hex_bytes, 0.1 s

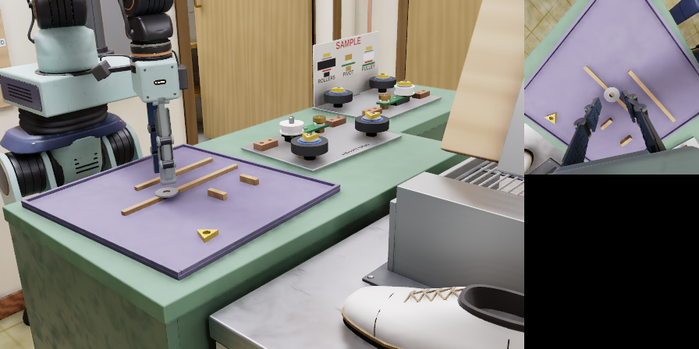R -179 350 964, 0 100 0, -34 0 94, 49. Base. Camera 417, -1 36 93, 100 4 0

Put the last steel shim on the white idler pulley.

80180083A800800800A4B800800800
